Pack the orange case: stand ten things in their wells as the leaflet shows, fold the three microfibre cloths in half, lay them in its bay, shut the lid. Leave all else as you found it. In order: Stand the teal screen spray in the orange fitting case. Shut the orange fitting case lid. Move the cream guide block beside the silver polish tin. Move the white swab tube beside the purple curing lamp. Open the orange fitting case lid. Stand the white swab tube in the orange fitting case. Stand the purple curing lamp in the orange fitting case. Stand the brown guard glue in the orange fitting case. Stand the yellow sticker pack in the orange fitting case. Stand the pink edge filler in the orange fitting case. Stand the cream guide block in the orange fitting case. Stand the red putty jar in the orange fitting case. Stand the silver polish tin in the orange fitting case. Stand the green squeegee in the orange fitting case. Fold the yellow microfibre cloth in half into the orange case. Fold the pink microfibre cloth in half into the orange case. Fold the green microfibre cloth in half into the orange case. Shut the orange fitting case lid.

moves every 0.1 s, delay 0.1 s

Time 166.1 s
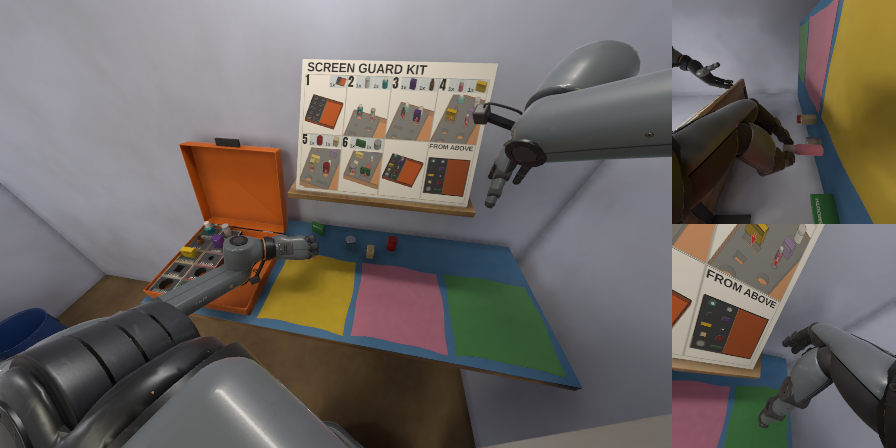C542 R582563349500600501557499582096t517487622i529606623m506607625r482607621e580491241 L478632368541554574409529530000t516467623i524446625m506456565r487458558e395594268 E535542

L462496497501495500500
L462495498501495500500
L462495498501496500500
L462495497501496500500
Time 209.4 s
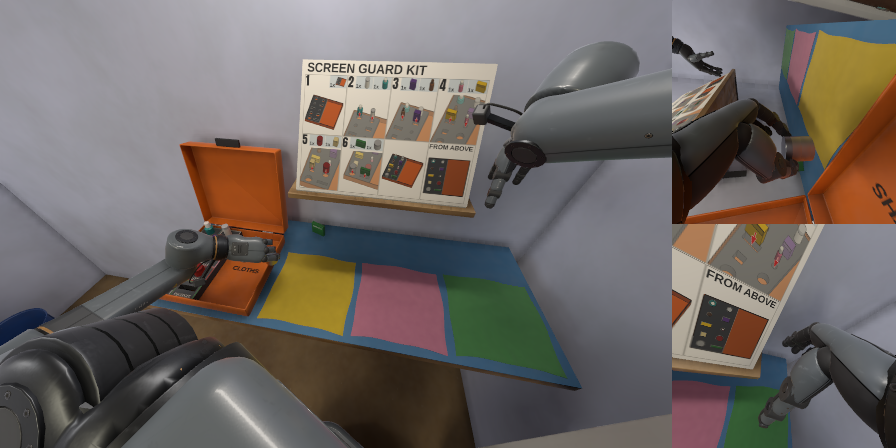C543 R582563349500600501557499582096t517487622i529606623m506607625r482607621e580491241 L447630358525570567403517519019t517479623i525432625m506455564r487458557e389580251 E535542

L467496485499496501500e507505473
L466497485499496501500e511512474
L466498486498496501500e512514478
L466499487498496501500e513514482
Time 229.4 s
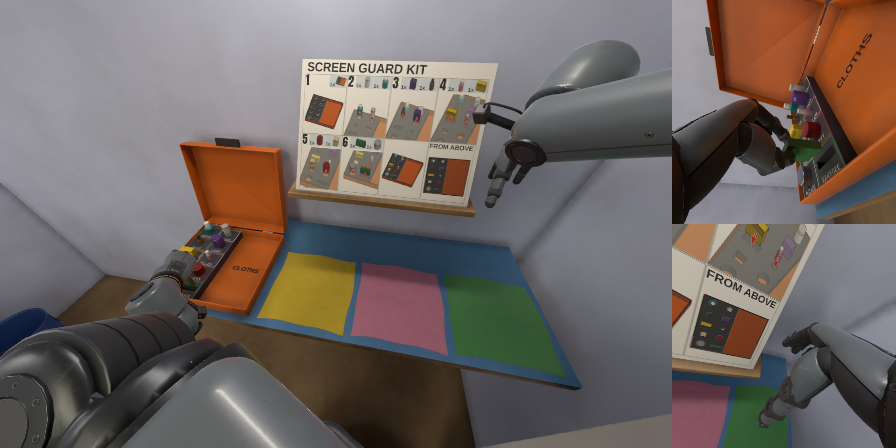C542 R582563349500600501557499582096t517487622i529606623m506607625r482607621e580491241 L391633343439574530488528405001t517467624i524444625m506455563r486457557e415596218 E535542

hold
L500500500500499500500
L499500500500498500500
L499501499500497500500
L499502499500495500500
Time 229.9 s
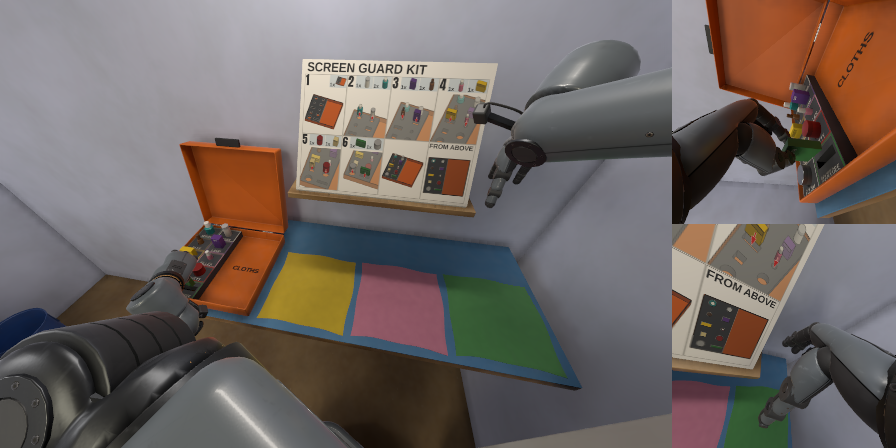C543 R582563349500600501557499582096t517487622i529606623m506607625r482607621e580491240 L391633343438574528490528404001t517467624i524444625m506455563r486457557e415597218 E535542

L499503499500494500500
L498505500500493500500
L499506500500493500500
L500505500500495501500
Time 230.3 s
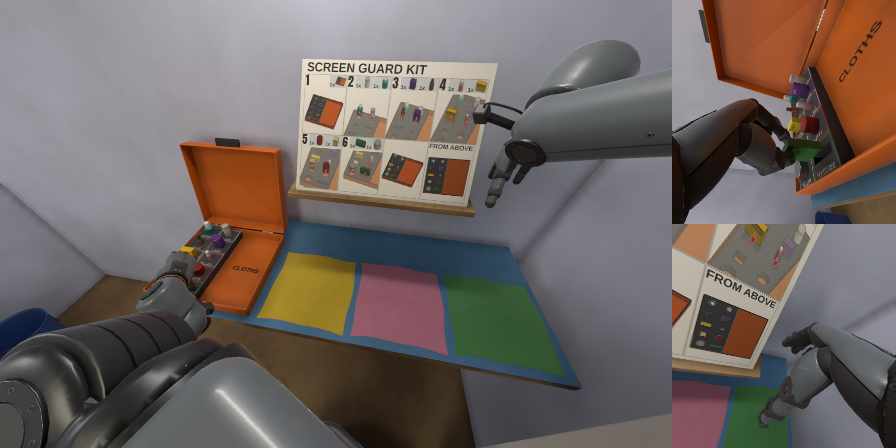C543 R582563349500600501557499582096t517487622i529606623m506607625r482607621e580491240 L390635343436574522500528404001t517467624i524444625m506455563r486457557e419602220 E535542

L501505500500497501500
L500505500
L500504500
hold
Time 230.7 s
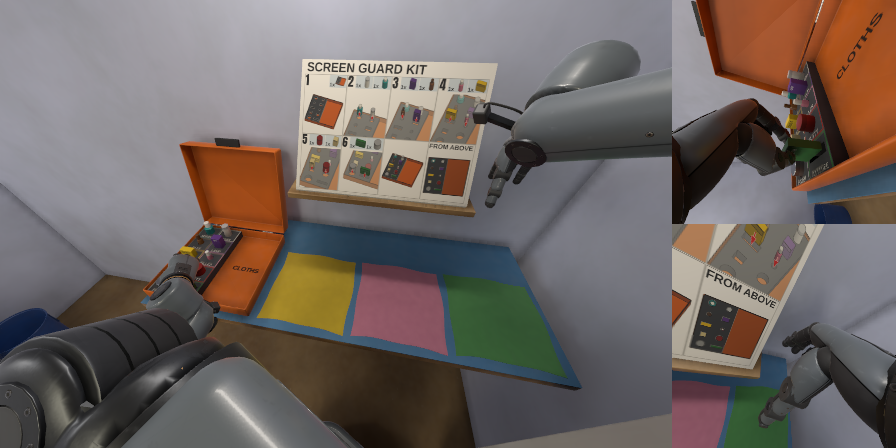C542 R582563349500600501557499582096t517487622i529606623m506607625r482607621e580491241 L390637343435573520502528404001t517467624i524444625m506455563r486457557e421604221 E535542

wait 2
L500500499
L500501499
L500503499
L500504500
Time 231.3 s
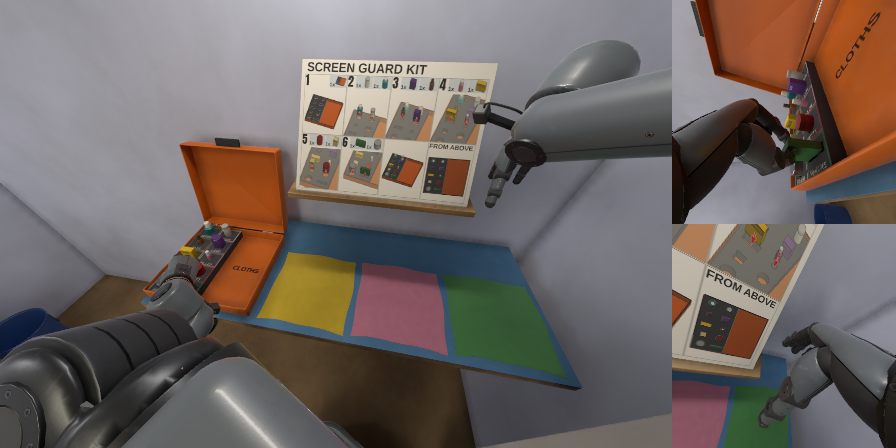C542 R582563349500600501557499582096t517487622i529606623m506607625r482607621e580491241 L390638343435573520502528404001t517467624i524444625m506455563r486457557e421604221 E535542

L500505500
L500506500
L500507500
L500508500
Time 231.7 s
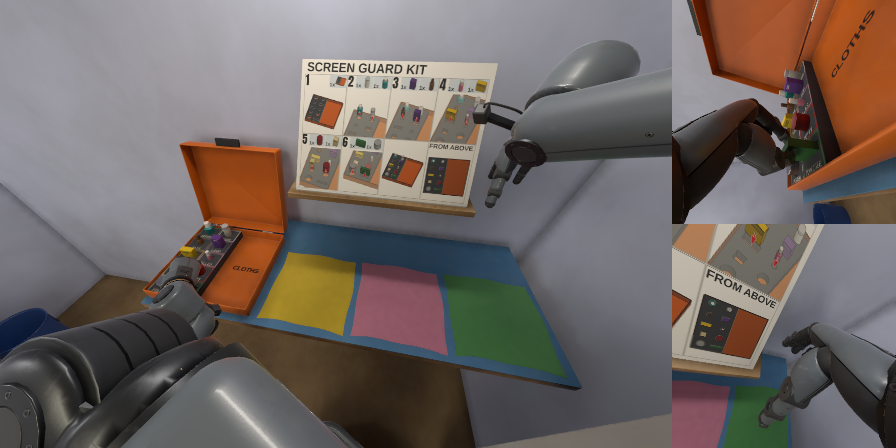C543 R582563349500600501557499582096t517487622i529606623m506607625r482607621e580491240 L390640343435573520502528404001t517467624i524444625m506455563r486457557e422605221 E535542

L500507499
L500506500
L500505500
L500503500
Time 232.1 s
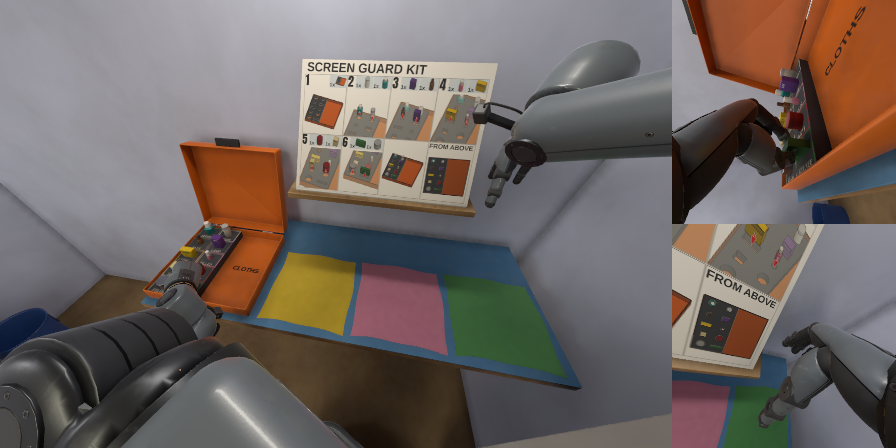C542 R582563349500600501557499582096t517487622i529606623m506607625r482607621e580491241 L390643343435573520502528404001t517467624i524443625m506455563r486457557e424606221 E535542

hold
hold
Lt502493498i499508497
Lt501498499i500503499
Lt500501500i500499500
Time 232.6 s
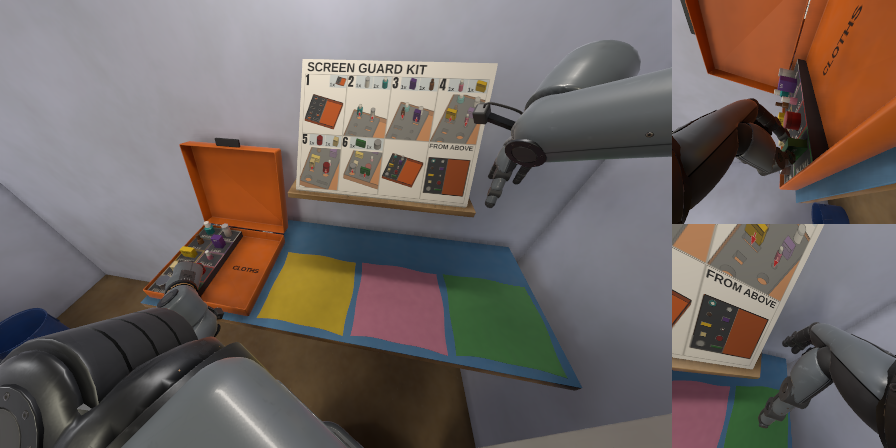C542 R582563349500600501557499582096t517487622i529606623m506607625r482607621e580491240 L390644343435573520502528404001t517467624i524443625m506455563r486457557e424606221 E535542

Lt500501500i500498500
Lt500502500i500498500
Lt500502500i500498500
Lt500505500i501493500m500500502r500501502
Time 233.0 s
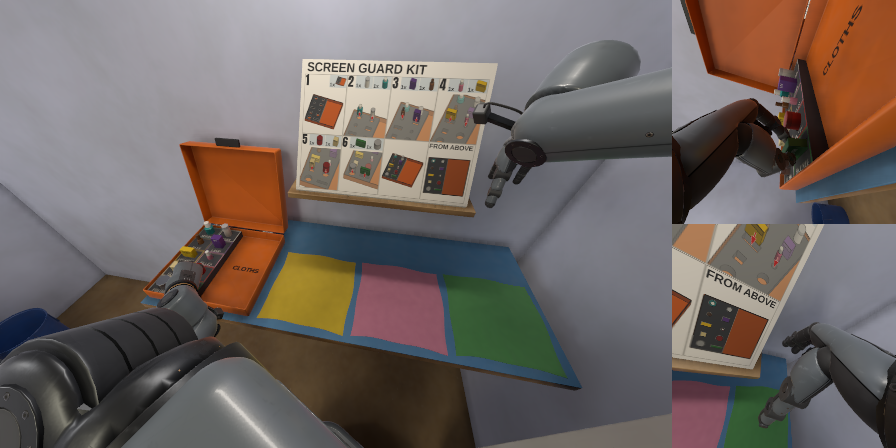C542 R582563349500600501557499582096t517487622i529606623m506607625r482607621e580491240 L390644343435573520502528404005t517470624i525441625m506455563r486457557e424606221 E535542

Lt500504500m500501506r500501505
Lt500501500i500496500m500500506r500503507
Lm500500506r500502507
Lm500500506
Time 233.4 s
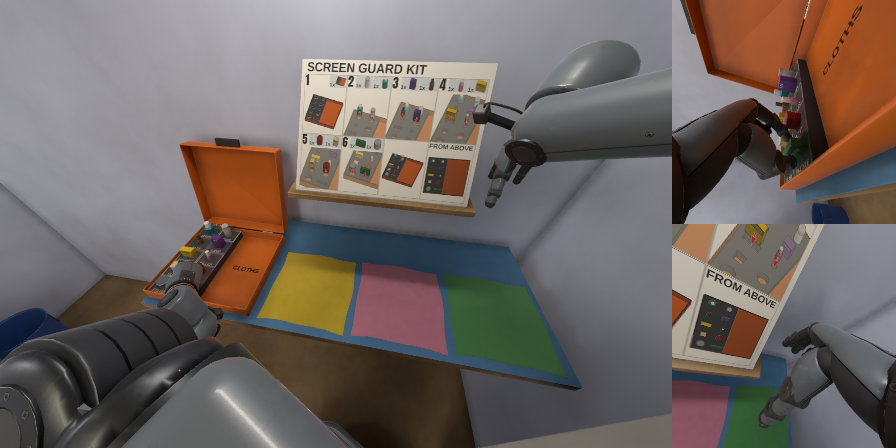C542 R582563349500600501557499582096t517487622i529606623m506607625r482607621e580491240 L390644343435573520502528404011t517472624i525435625m506455569r487460563e424606221 E535542

Lr500500503
Lm500501504
hold
Lm500500501
hold
L500497500
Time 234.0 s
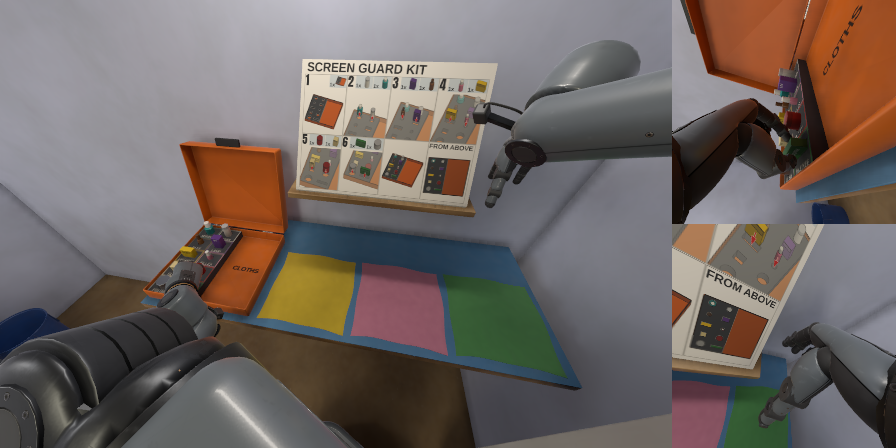C542 R582563349500600501557499582096t517487622i529606623m506607625r482607621e580491240 L390644343435573520502528404009t517472624i525435625m506456575r487460566e424606221 E535542

L500492500
L500486500
L501481500
L500480499e488490499
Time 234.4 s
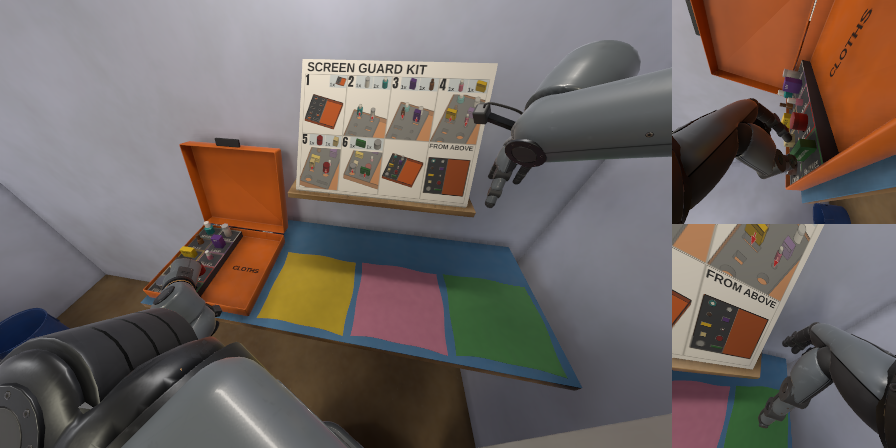C542 R582563349500600501557499582096t517487622i529606623m506607625r482607621e580491240 L390638343435573520502528404010t517472624i525435625m506456575r487460566e422604221 E535542

L500480499
L500482499
L500486498
L500490498
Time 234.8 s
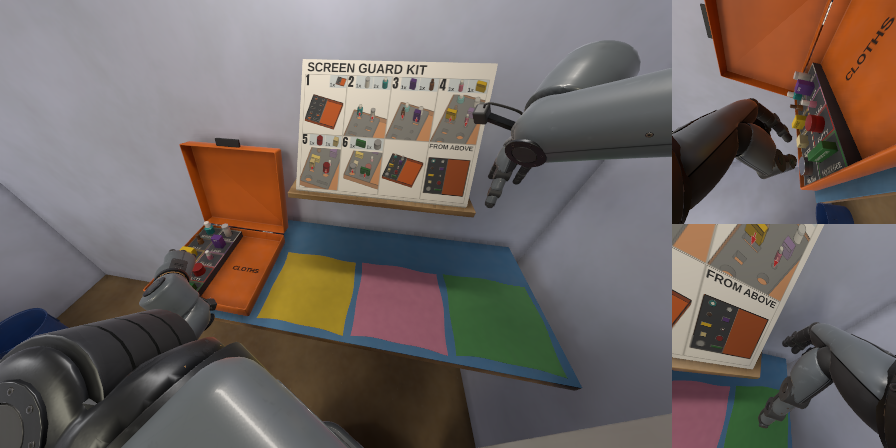C542 R582563349500600501557499582096t517487622i529606623m506607625r482607621e580491241 L390631342435573520502528404010t517472624i525435625m506456575r487460566e418601220 E535542

L500493499
hold
L499499500
hold
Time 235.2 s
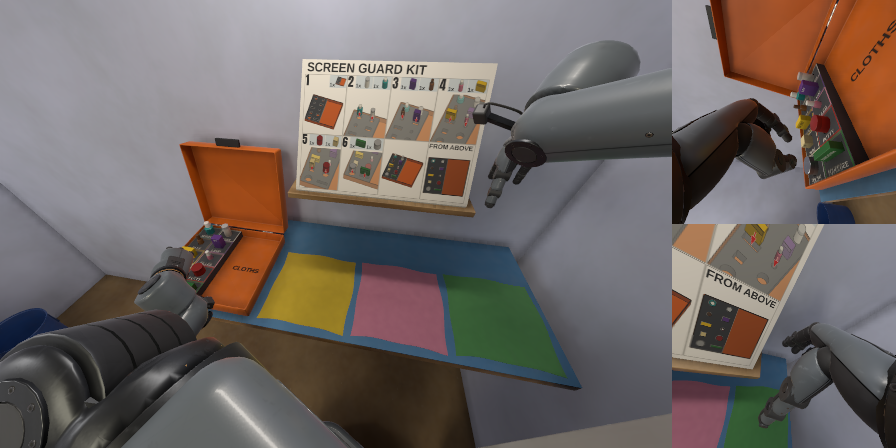C542 R582563349500600501557499582096t517487622i529606623m506607625r482607621e580491241 L390629342435573520502528404010t517472624i525435625m506456575r487460566e417600220 E535542

hold
hold
B493500500
B480500500
L499499498500500499500 B466500500
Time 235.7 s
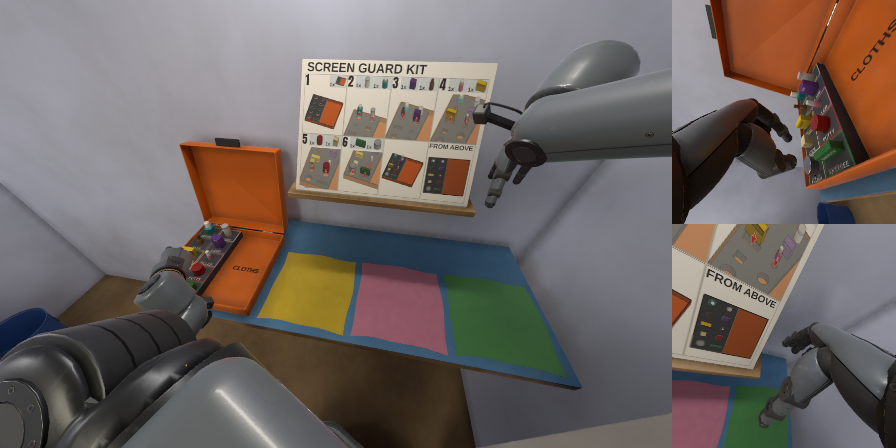C543 R582564349500600500557500582096t517487622i529606623m506607625r482607621e578491238 L389629341434573520502528404010t517472624i525435625m506456575r487460566e415600217 E535542

B455500500
B447500500
B441500500
B439500500
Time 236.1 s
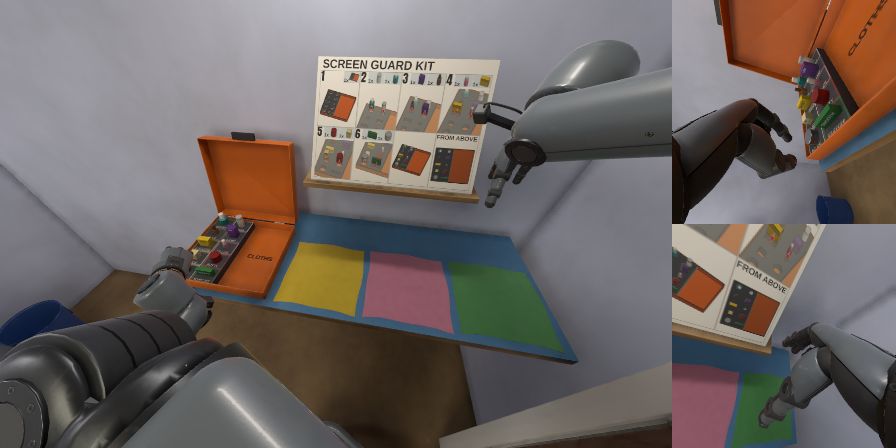C542 R582563349500600501557499582096t517487622i529606623m506607625r482607621e578491238 L390629342435574520502528404010t517472624i525435625m506456575r487460566e415600217 E535542

B442500499
B447500499
B455500499
B465500499
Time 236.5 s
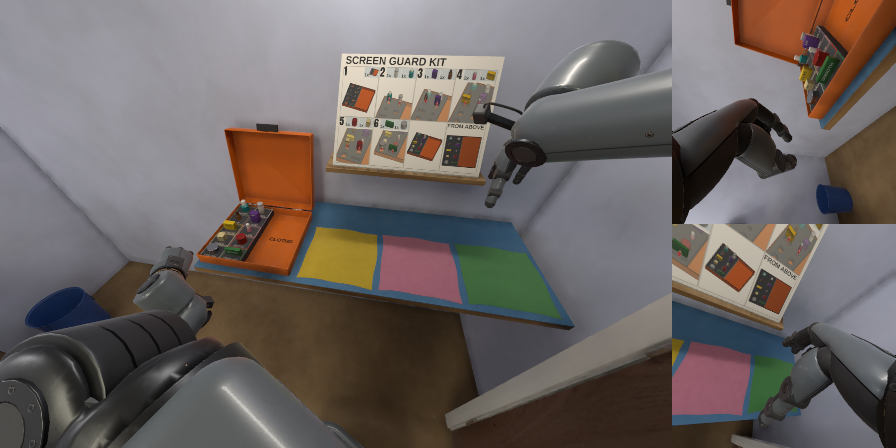C542 R583563349500600501557499582096t517487622i529606623m506607625r482607621e579491239 L390629342435574520502528404010t517472624i525435625m506456575r487460566e416600219 E535542

B478500499
B492500501
B500500508
B501500521
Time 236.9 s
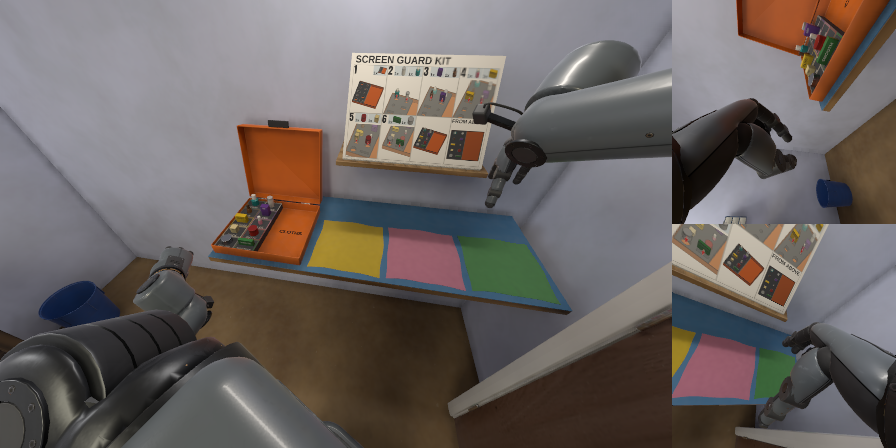C542 R583563349500600501557499582096t517487622i529606623m506607625r482607621e580491242 L390629342435574520502528404010t517472624i525435625m506456575r487460566e418600221 E535542

B500500536
R496498499 L497500498 B500500549
L496500497 B500500559
B500500567
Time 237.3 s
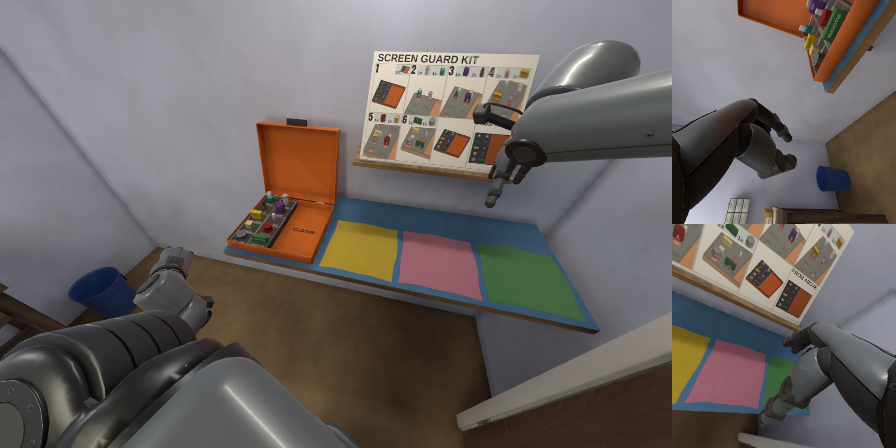C542 R582563349500600501557499582096t517487622i529606623m506607625r482607621e579491241 L390629342435573520502528404010t517472624i525435625m506456575r487460566e417600220 E535542

R501501501 B500500572
B500500574
R499499500 B500500574
L499500499 B500500570
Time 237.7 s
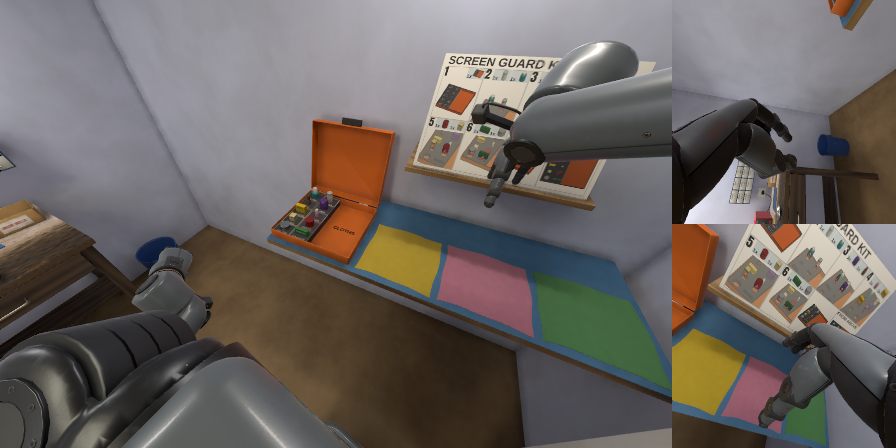C543 R582563349500600501557500582096t517487622i529606623m506607625r482607621e579491240 L389629341435574520502528404010t517472624i525435625m506456575r487460566e417600219 E535542

B500500563
R501500499 B500500554
B500500544
R502500499 B500500531
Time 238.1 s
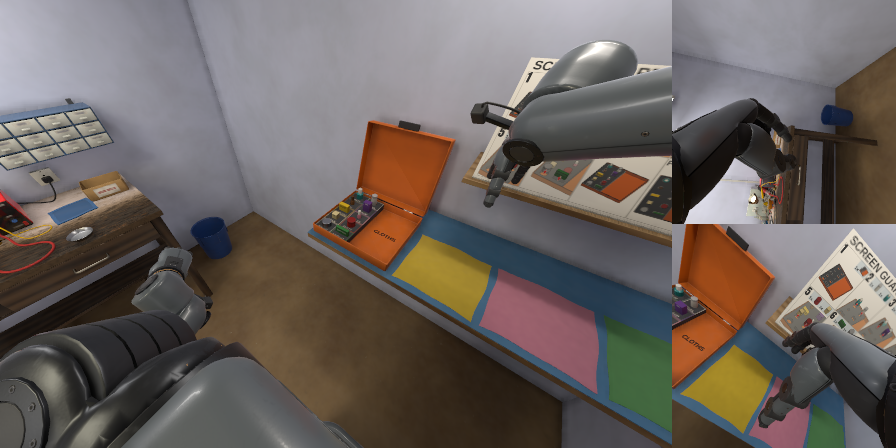C543 R582563349500600501557499582096t517487622i529606623m506607625r482607621e579491242 L389629341435574520502528404010t517472624i525435625m506456575r487460566e417600218 E535542

L501500500 B500500517
R502500499 L502500501
hold
hold
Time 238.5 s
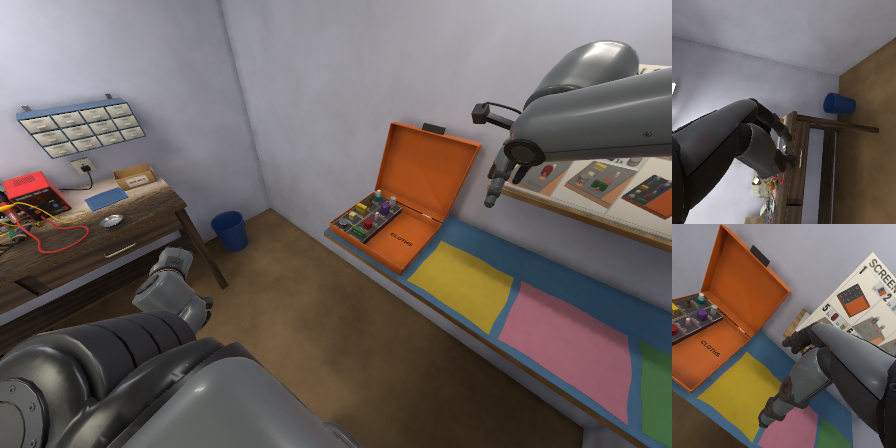C543 R583563349500600501557499582096t517487622i529606623m506607625r482607621e580491240 L390629342435574520502528404010t517472624i525435625m506456575r487460566e417600220 E535542

hold
hold
hold
R500501500
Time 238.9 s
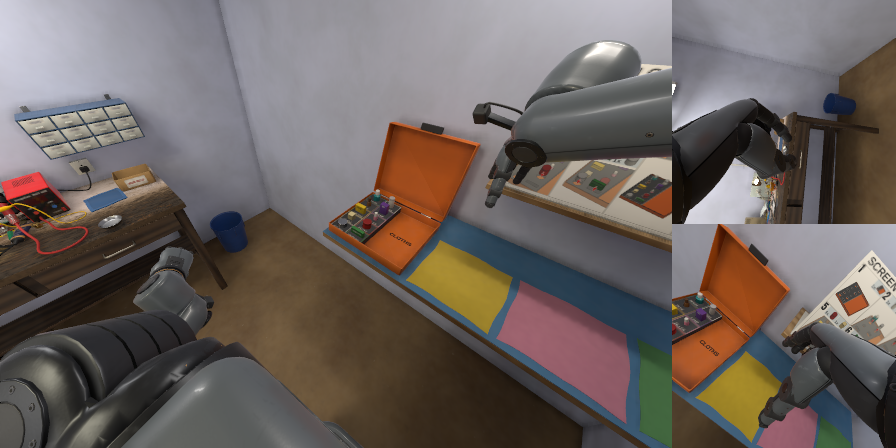C542 R583563349500600501557499582096t517487622i529606623m506607625r482607621e580491241 L390629342435574520502528404010t517472624i525435625m506456575r487460566e417600220 E535542

R498505499499498500500
R494514499497495500500
R489523498494492500500e510511509
R484533497492488500500e515517512
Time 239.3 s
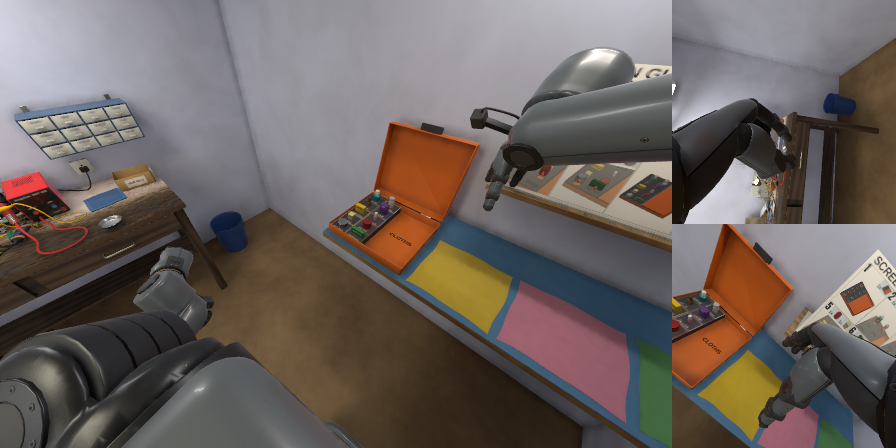C542 R581567349500600498553502585096t517487622i529606623m506607625r482607621e582494243 L390629342435574520502528404010t517472624i525435625m506456575r487460566e417600220 E535542

R480540495491485500500e517522513
R475546492490482500500e519527515
R471547490490479501500e522532515
R468547488491477503500e523536514
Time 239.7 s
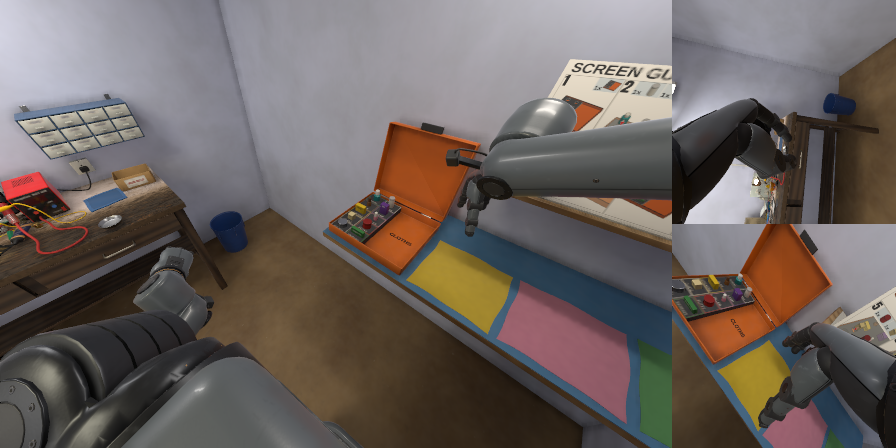C543 R571586345503599483531515594096t517487622i529606623m506607625r482607621e590505249 L390629342435574520502528404010t517472624i525435625m506456575r487460566e417600220 E535542

R466546486493475504500e524541512
R465542484494475504500e524545509
R466536484496475505500e523547506
R468530485498476506500e521548503
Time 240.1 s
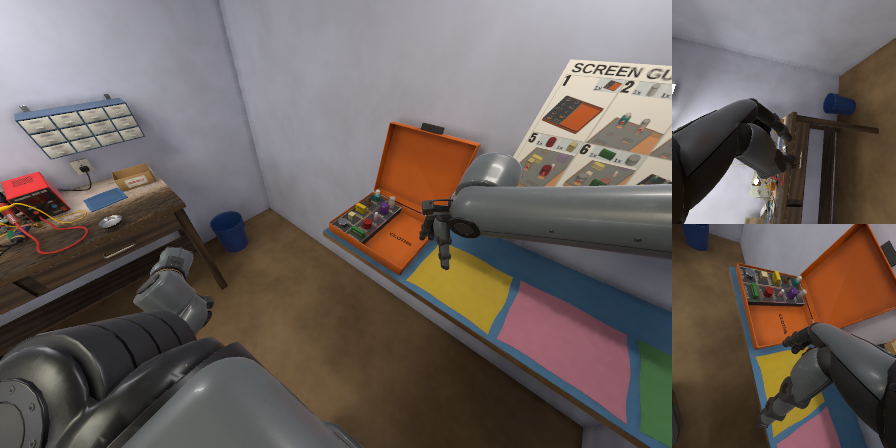C543 R556605339507596474494526596096t517487622i529606623m506607625r482607621e600524254 L390629342435574520502528404010t517472624i525435625m506456575r487460566e417600220 E535542

R471524486501478506500e519550500
R475519487503480506500e517549496
R480514490504482506500e515546492
R485510492505485506500e511543492
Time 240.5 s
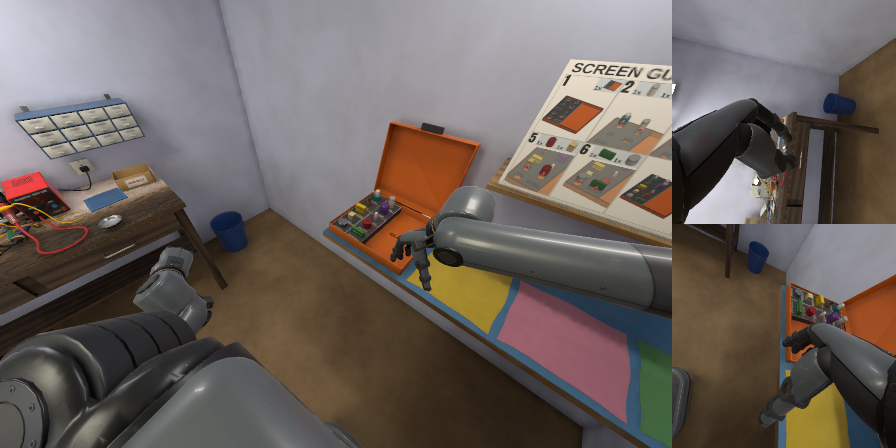C543 R544615333507597478460523589096t517487622i529606623m506607625r482607621e607545253 L390629342435574520502528404010t517472624i525435625m506456575r487460566e417600220 E535542

R490508494505488505500e508538491
R494505495505490504500e507532489
R496504497505492503500e505527490
R498502498504495502500e503520492
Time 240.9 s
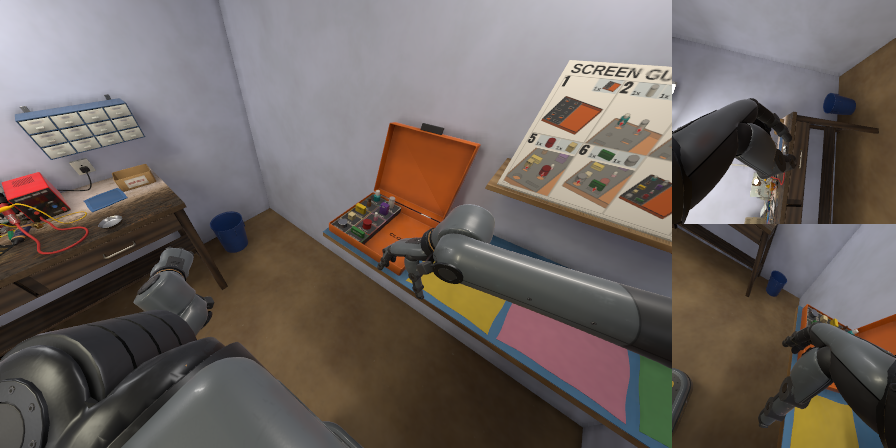C542 R540618331504599487444513582096t517487622i529606623m506607625r482607621e610560248 L390629342435574520502528404010t517472624i525435625m506456575r487460566e417600220 E535542

R499501498502497501500
R500501499501498500500e500507498
hold
hold
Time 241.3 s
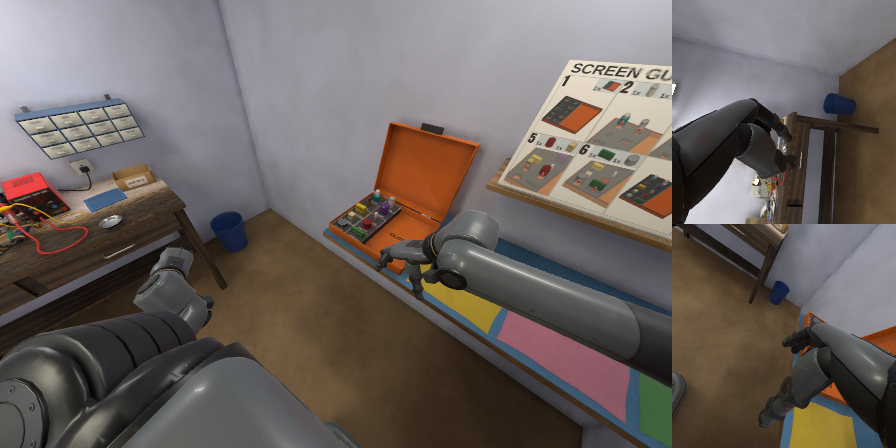C542 R540619330503599490440510579096t517487622i529606623m506607625r482607621e610563247 L390629342435574520502528404010t517472624i525435625m506456575r487460566e417600220 E535542

hold
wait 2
R500500500501499501500
R500500499502498501500e501508496
R501501499503497501500e501514494
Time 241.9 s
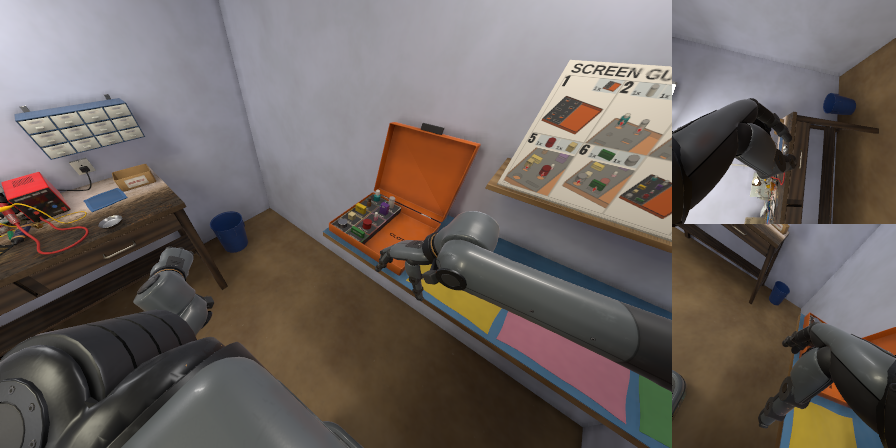C543 R540619330503600491439509579096t517487622i529606623m506607625r482607621e611564247 L390629342435574520502528404010t517472624i525435625m506456575r487460566e417600220 E535542

R503502498505496501500e502521489
R505502498507495502500e502526485
R508503497508495502500e501531481
R513503497509495501500e499534477
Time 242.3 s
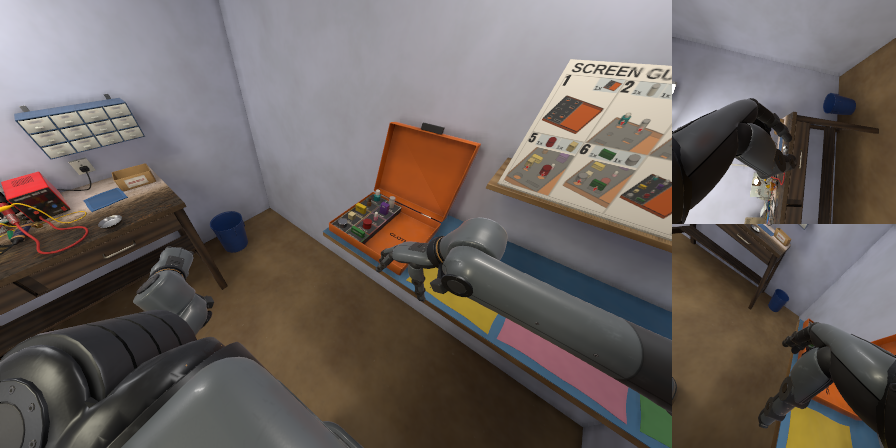C543 R541620330501600500434501575096t517487622i529606623m506607625r482607621e612576240 L390629342435574520502528404010t517472624i525435625m506456575r487460566e417600220 E535542

R519504496510496499500e498536472
R525506495511497498500e496537468
R532508493511498497500e494537464
R537509490511500495500e491534461
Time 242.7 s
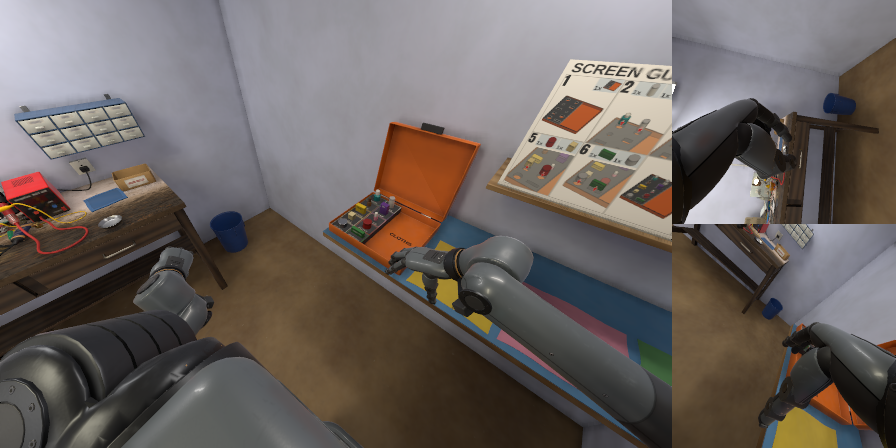C543 R550622328501599515429490570096t517487622i529606623m506607625r482607621e610592226 L390629342435574520502528404010t517472624i525435625m506456575r487460566e417600220 E535542

R542511487510502493500e488531459
R545513483508503491500e486528459
R545515480506503490500e486524460
R545516477505503489500e485519461
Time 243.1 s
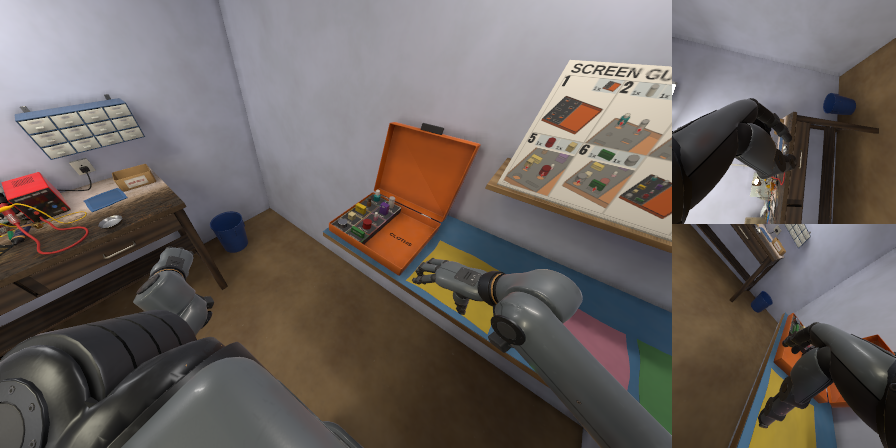C542 R567626324511595528429487570096t517487622i529606623m506607625r482607621e606602212 L390629342435574520502528404010t517472624i525435625m506456575r487460566e417600220 E535542

R542515476503504489500e485515464
R537513475502504490500e486511469
R531511478501503491500e488508474
R525509482500502492500e490505481
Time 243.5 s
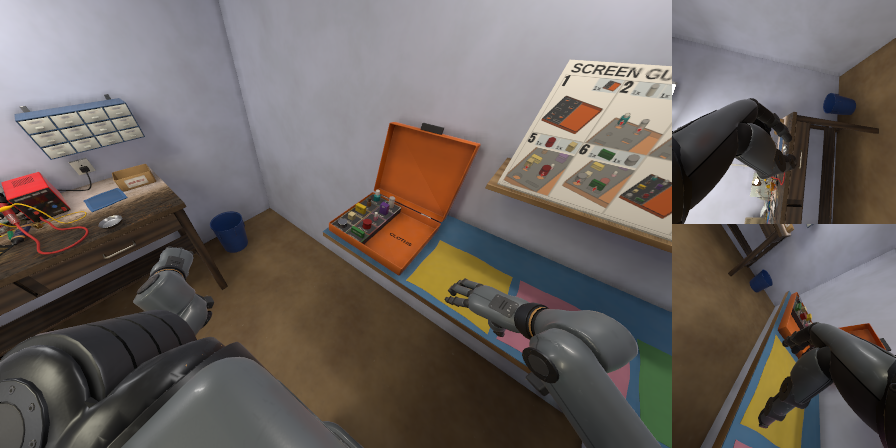C542 R586632313526591533432494573096t517487622i529606623m506607625r482607621e600609196 L390629342435574520502528404010t517472624i525435625m506456575r487460566e417600220 E535542

R517506486499502494500e493503487
R509503492e497502493
Re499501498
hold
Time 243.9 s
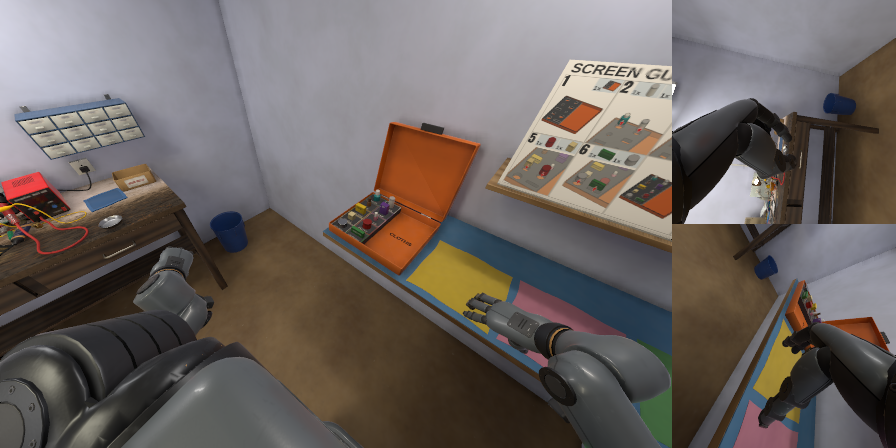C542 R594635307535588532433500574096t517487622i529606623m506607625r482607621e597610189 L390629342435574520502528404010t517472624i525435625m506456575r487460566e417600220 E535542

hold
hold
R500500500 L501500501
L507498507502501499500e497501504
L516495516505503498500e494502509
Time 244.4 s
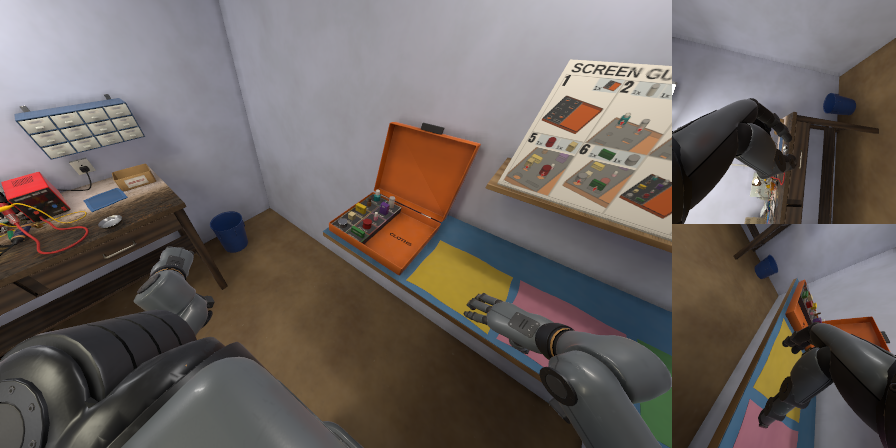C542 R594635307535588531433500574096t517487622i529606623m506607625r482607621e597610190 L391629343436574521502529404010t517472624i525435625m506456575r487460566e416600221 E535542

L527492526508506497500e490504516
L540488535510509495500e486506523
L551483540513511494500e484506530
L562478543516513493500e482505536
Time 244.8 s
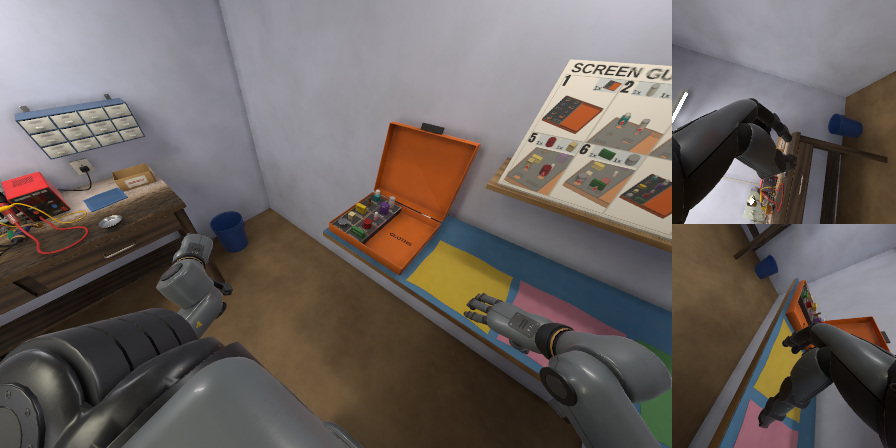C542 R594635307535588531433500574096t517487622i529606623m506607625r482607621e597610190 L405624355443573536494540409010t517472624i525435625m506456575r487460566e413602227 E535542

L573473543517515491500e482504543
L583468540518519489500e482501549
L591464533519522489500e482497553
L595462523518524489500e484493556
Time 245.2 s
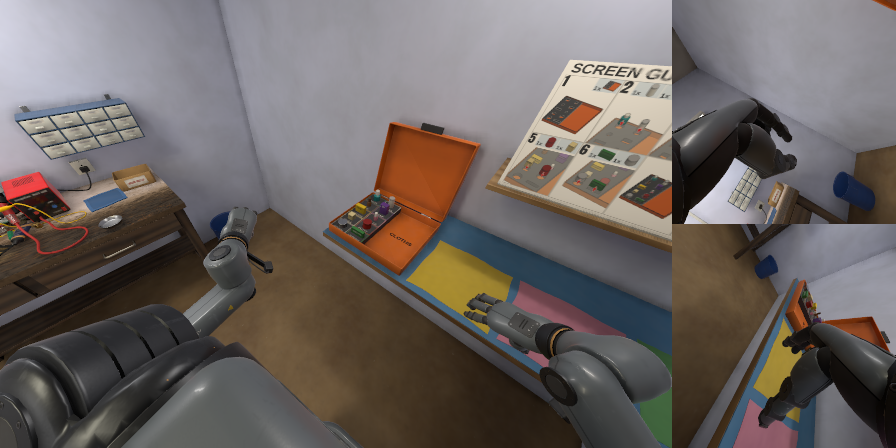C543 R594635307535588531433500574096t517487622i529606623m506607625r482607621e597610190 L444609376469564570479567429009t517472624i525435625m506456575r487460566e403603251 E535542

L597461512517526488500e487488559
L596463501516528488500e490482560
L590468490514529490500e493477558
L583473482512530492500e495471555
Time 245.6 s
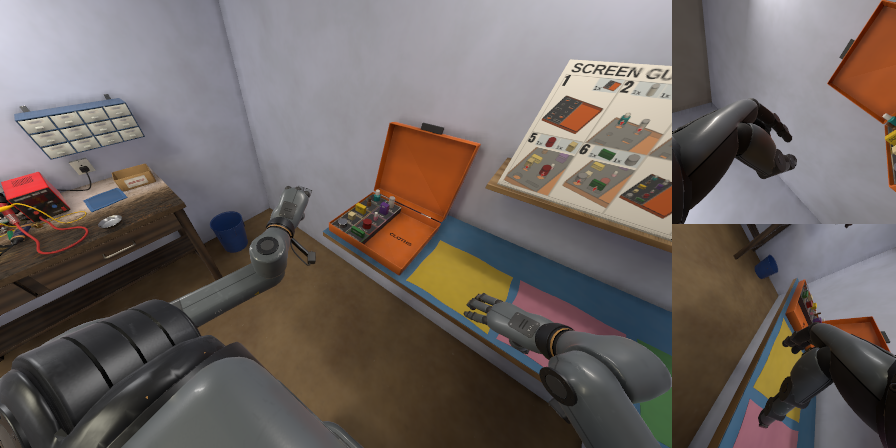C543 R594635307535588531433500574096t517487622i529606623m506607625r482607621e597610190 L486593378510547588469585458009t517472624i525435625m506456575r487460566e398596278 E535542

L573480476509529495500e498466552
L561488473507528497500e500463546
L549495472505526499500e501461539
L538500475503524502500e503460533
